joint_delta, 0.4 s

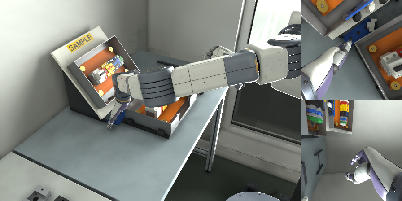R joints 29 41 -78 125 -51 -73 34, 498 -119 191, 83 -41 -37, 55 72 43, 17, tips 15 24 124, 15 69 126, 7 43 74, -10 41 66, -22 39 59. L joints 75 53 -104 78 85 -54 48, 546 342 52, -45 -24 -86, -83 -25 50, 30, tips 56 -104 74, 27 -144 96, 5 -153 102, -18 -145 98, -39 -121 88. Torso joints 779. Base. Camera -140 972 837, 55 -60 -59, -73 -68 0

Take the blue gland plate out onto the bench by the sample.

R500500500500500500500499t500500500i500500500m500500500l500500500 L503474506490495489523500t500500500i500500500m500500500r500500501l500498497 B500500500
